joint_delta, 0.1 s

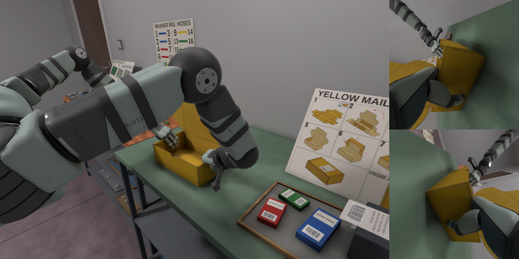R joints 114 13 -3 90 -52 -9 -98, 541 -116 876, 40 21 -89, -6 98 20, 3, tips 10 33 103, 17 48 103, 4 49 105, -10 52 102. L joints 116 29 15 99 -28 -10 -109, 532 124 884, 42 -17 -89, -2 98 -20, 19, tips 13 -24 105, 18 -56 105, 3 -56 105, -10 -56 102. Torso joints 727. Base. Camera 109 -563 1317, 57 71 -41, 76 -65 -6

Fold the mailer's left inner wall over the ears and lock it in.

R471500504484503512484497t508536476i499482490m500488494r500495498 L497499502494500496504493t500495500i500504500m500505500r500506500 T499 B500500500
